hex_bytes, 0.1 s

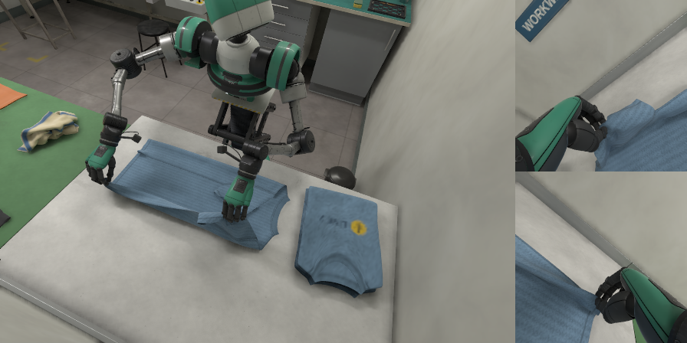R -507 795 503, -9 96 -25, -33 -26 -91, 0, tips 17 47 121, 20 62 126, 4 58 125, -13 53 121, -28 55 109. L -34 713 341, -10 97 -24, 34 26 90, 0, tips 16 -46 121, 21 -61 125, 3 -59 125, -13 -54 122, -28 -56 109. Base. Camera 856, 6 81 58, 100 -7 0

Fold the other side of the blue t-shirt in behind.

7FE7FA7FC800800800FFF8008008008008008008008008008008008008008008008018147FE80B8077FEFFF8008008008008008008008008008008008008008008008048007FF
